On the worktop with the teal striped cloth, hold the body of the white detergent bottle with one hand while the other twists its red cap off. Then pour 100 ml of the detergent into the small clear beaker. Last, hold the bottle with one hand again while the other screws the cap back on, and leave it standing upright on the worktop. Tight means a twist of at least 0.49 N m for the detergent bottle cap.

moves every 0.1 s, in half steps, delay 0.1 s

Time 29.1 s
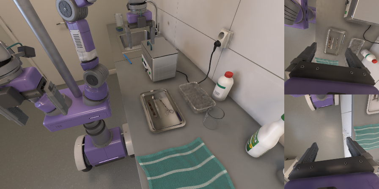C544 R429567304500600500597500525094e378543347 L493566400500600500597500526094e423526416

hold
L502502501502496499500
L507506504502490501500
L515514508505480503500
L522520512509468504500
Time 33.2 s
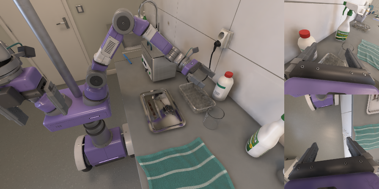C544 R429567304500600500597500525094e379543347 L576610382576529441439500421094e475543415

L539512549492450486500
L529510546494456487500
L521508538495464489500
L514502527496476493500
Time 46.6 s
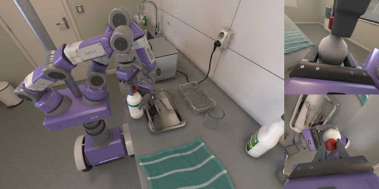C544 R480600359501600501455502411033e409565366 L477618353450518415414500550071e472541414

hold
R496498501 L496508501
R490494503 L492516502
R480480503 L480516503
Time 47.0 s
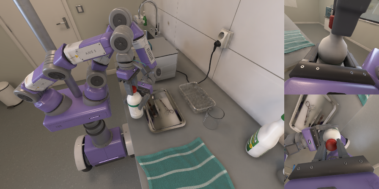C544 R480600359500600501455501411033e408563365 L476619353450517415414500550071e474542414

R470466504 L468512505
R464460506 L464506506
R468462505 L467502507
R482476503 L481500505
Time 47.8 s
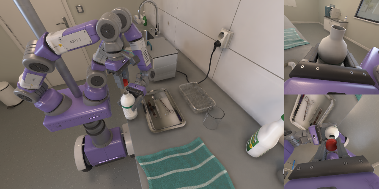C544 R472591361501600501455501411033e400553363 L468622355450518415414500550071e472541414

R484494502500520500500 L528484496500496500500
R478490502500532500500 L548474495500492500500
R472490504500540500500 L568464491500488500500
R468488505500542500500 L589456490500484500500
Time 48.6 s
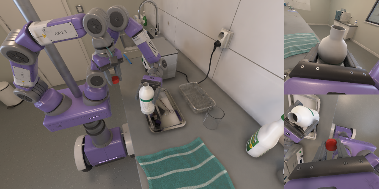C544 R462587362501600501419501441033e388543364 L496608352467518407406500533071e469539413

R470488504498540501500 L614456499498468501500
R474490505500534500500 L615462503498466501500
R483492505501524502500 L618466506500466500500
R490496501501512502500 L621474510500466500500e518516514
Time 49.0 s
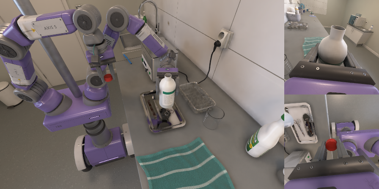C544 R456584364501600501405501468033e381538365 L521598352490517402401500510071e470539414

L622484512500464500500
R500500500500500500500 L623492515500464500500
L621498516500464500500
L622508520500464500500
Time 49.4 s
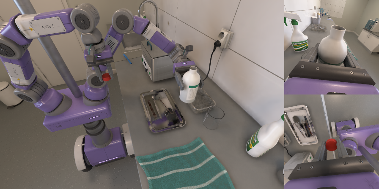C544 R454584364500600501404500474033e381537366 L551594355518518403402500482071e477546416

L621514524500464500500
L620522527500464500500
L615526526500464500500
L608530528501466498500
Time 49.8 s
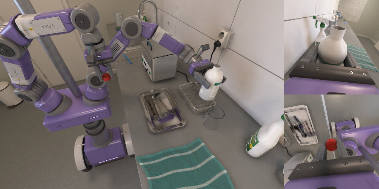C544 R455584364500600501404500473033e381537366 L574597359539517410408500460071e484552417

L595530527503468497500
L572526521508474492500
L549518511515480487500
L524508504524488481500
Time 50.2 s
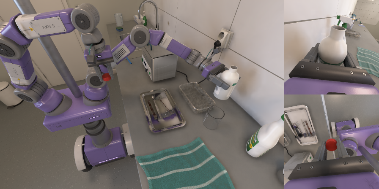C544 R455584364500600501404500473033e381537366 L596604365561518423421506439071e492562415

L503502495529494477500
L493498491531498477500
L490500488530500475500
L490502488532500474500
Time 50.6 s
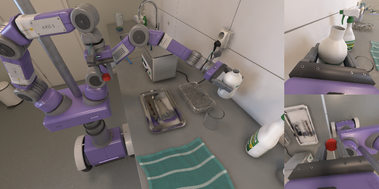C544 R455584364500600501404500473033e381537366 L597605364567523430427533440071e490558413

L489504489533500476500
L489504489533500476500
L491510490530502475500
L491510490527502478500
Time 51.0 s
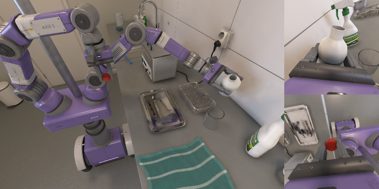C544 R455584364500600501404500473033e381537366 L595606361572526436436559452071e488555411

L494510493524500481500
L494504493519500486500
L495502495512500490500
L498500499507500494500
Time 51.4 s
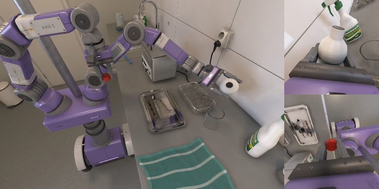C544 R455584364500600501404500473033e381537366 L594608359575527440444574462072e487554410

hold
hold
hold
hold
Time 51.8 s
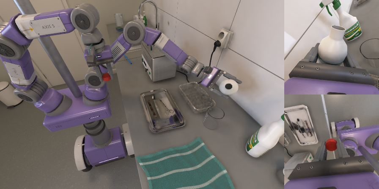C544 R455584364500600501404500473033e381537366 L594609359576527441445575464072e487554410

L495518491512500490500
L491540484526500480500
L492546488529500477500
L494538493529500477500e511512487
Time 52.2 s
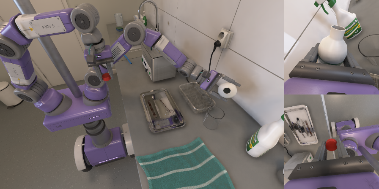C544 R455584364500600501404500473033e381537366 L593615357578527444452584473072e488555406

L498528501529500477500
L501522502529500477500
L501520502526500480500
L501516502520500484500
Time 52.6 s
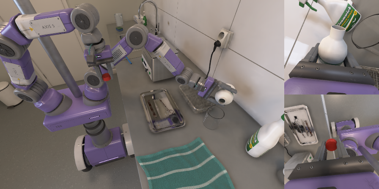C544 R455584364500600501404500473033e381537366 L592621357583524449467594492072e490558403

L501506502517500487500
L500496500515500487500
L498494501510500493500
hold
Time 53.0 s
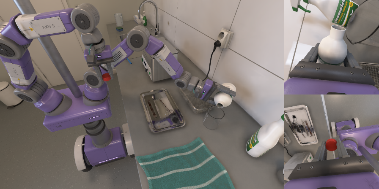C544 R455584364500600501404500473033e381537366 L593623357585523452476597503072e490558401

hold
hold
hold
hold
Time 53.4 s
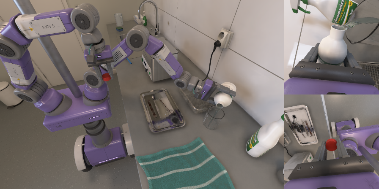C544 R455584364500600501404500473033e381537366 L592622357585523453476597504072e490558401

hold
L500498500505500495500
L500496500507500494500
L500496500505500496500
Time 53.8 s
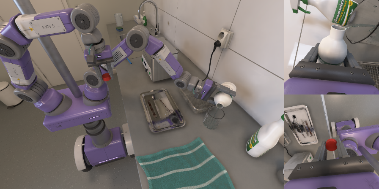C544 R455584364500600501404500473033e381537366 L593622357585522453478597505071e490558401

hold
hold
hold
hold
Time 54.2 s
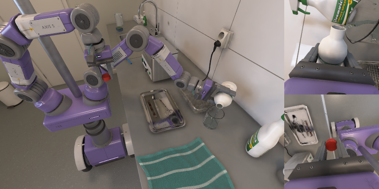C544 R455584364500600501404500473033e381537366 L593622357586522453479597508071e490558400

hold
hold
L498498499501500498500
L498498499503500497500
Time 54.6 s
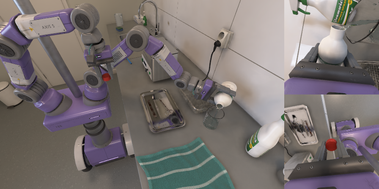C544 R455584364500600501404500473033e381537366 L593622357586522453479598508071e490558400

hold
hold
L501498502
hold
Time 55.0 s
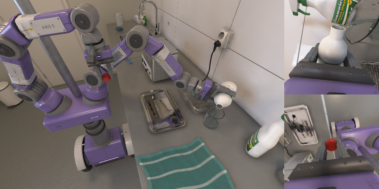C544 R455584364500600501404500473033e381537366 L592622357586522453480598509071e490558400

hold
hold
hold
hold
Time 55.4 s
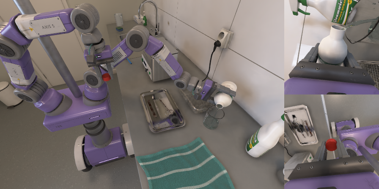C544 R455584364500600501404500473033e381537366 L593622357586522454480598509071e490558400

hold
hold
hold
hold
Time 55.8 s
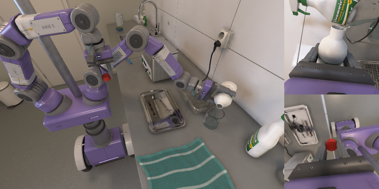C544 R455584364500600501404500473033e381537366 L593622357586522454480598509071e490558400

hold
hold
hold
hold
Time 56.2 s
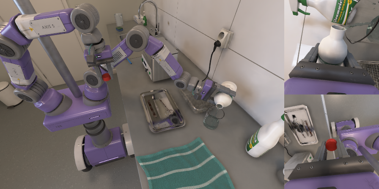C544 R455584364500600501404500473033e381537366 L593622357586522454480598509071e490558400

hold
L500498500498500501500
L500502500488500508500
L498504501478500517500
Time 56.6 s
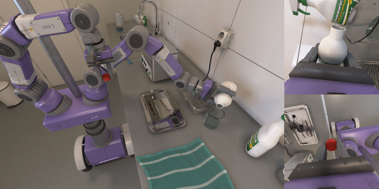C544 R455584364500600501404500473033e381537366 L593622357586522453479598507071e490558401

L498492501473500522500
L498476499473500522500
L497472497472500520500
L497472497472500520500
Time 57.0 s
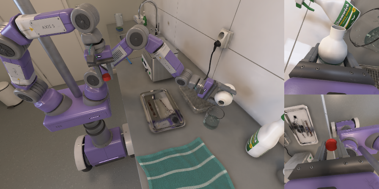C544 R455584364500600501404500473033e381537366 L592620357582525448463592487071e489556405

L501466504473500522500
L507456510472500520500
L508456512478500517500
L507466510483500513500
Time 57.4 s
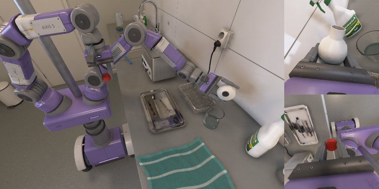C544 R455584364500600501404500473033e381537366 L593613357578527443450581470071e488555408

L504482505490500507500
hold
hold
L501496502497500503500
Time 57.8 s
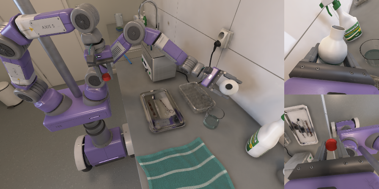C544 R455584364500600501404500473033e381537366 L594609359576527441445575463071e487554410

L503494503491500507500
L504492507486500510500
L506490507480500516500
L507488509474500520500
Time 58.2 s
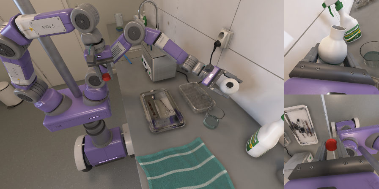C544 R455584364500600501404500473033e381537366 L594608359575527439441570459071e487555411

L507488510471500523500
L507488510469500523500e509514518
L510492512469500523500
L510494514470500525500
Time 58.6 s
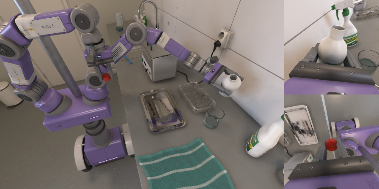C544 R455584364500600501404500473033e381537366 L596605362569525432430545444071e490558415

L508496512470500525500
L505498511469500523500
L500498508471502523500
L482494503476508519500
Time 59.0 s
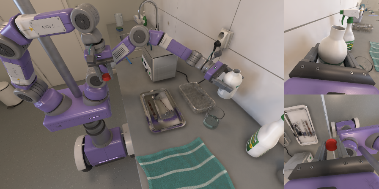C544 R455584364500600501404500473033e381537366 L598605364565521426424516438071e492562417

L462482496482514516500
L434472485490522509500
L410468475495530504500
L395468473499532502500
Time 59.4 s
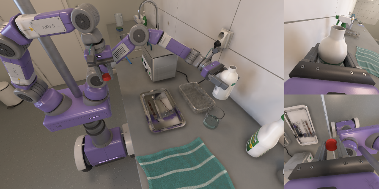C544 R455584364500600501404500473033e381537366 L587601362552518417415501447071e488557418

L387470474500534500500
L382476473499534498500
L381482475500536500500
L380490480502536499500
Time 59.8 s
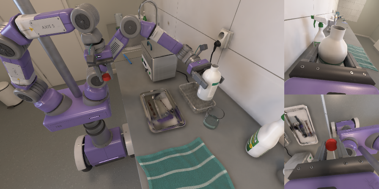C544 R455584364500600501404500473033e381537366 L565596357533517407406500467071e481549417

L379498482502534499500
L377506485500534500500
L378512487499536498500
L379522490499536498500
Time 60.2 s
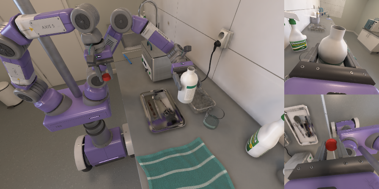C544 R454584364500600501404500473033e381537366 L538595353508518402400500492071e473541415

L382528494500534500500
L382536496500534500500
L383542498500534500500
L388546500500532500500
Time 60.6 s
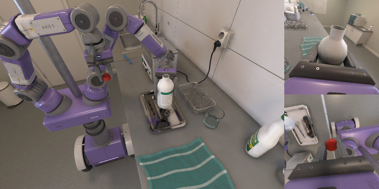C544 R454584364500600501404500473033e381537366 L509602352480518404402500520071e469538414

L389550504499530498500
L390552508499528498500
R502500499 L394552509502526499500e511510509
R512508499 L405546510502520499500
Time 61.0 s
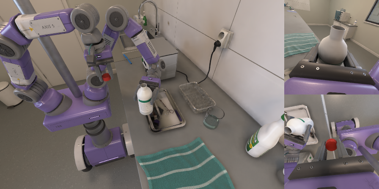C544 R455584364500600501404500473033e381537366 L485613353460517410409500541071e470540414

R526518495 L422538510500514500500
R542528492 L444528507500510500500
R554534491499500498500 L464518506500506500500
R557538490 L484508502
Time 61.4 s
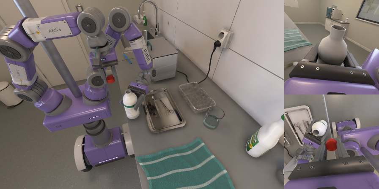C544 R460587363500600501404500473033e386541365 L470620354452517414413500549071e472541415

R551540490 L494502502499502498500
R536542494
R518540497
R506534498
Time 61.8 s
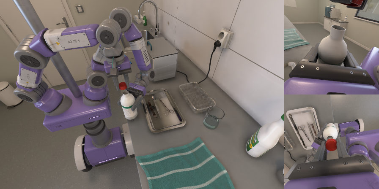C544 R471597361500600501404501473033e397550365 L468622355451518415414501550071e472541416

R500524500
R500512500
hold
hold
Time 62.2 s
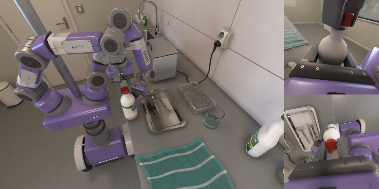C544 R472602361501600501404501473033e397550364 L468622355451518415414501550071e472541416

hold
R501504502
R499508502 L500498500501500502500
R498512501
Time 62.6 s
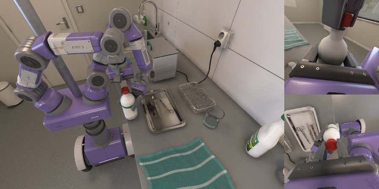C544 R472602361501600501404501473033e397550364 L468622355451518415414501550071e472541416

R500514500
R500516500
R500516500
R500510500
